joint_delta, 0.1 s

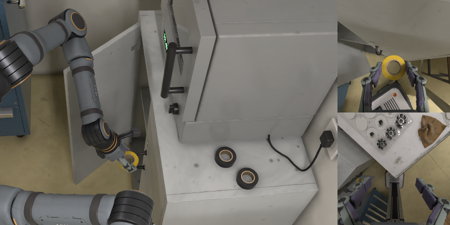R joints 105 -23 11 7 -115 25, 605 31 1193, 0 0 -100, 0 -100 0, 106. L joints -40 64 130 17 -78 -78, 323 406 782, 25 39 -89, 85 -53 1, 59. Torso joints 690. Camera 802 -267 2231, -28 51 -82, 79 60 11

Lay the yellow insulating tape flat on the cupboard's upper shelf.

L415498433443583590491
